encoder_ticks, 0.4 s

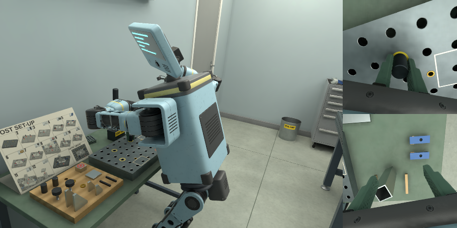R joints 114 94 -79 128 95 -94 27, 344 -437 210, 14 1 -99, 13 -99 1, 82. L joints 99 -2 -95 89 78 -85 59, 394 -92 34, 0 0 -100, -53 -85 0, 24. Torso joints 457. Base. Camera -402 1018 719, 40 -85 -35, -89 -45 6
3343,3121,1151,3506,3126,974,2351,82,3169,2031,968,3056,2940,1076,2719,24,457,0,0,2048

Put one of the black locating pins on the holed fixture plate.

3343,3122,1151,3506,3126,973,2351,82,3169,2031,968,3057,2940,1076,2719,36,457,0,0,2048
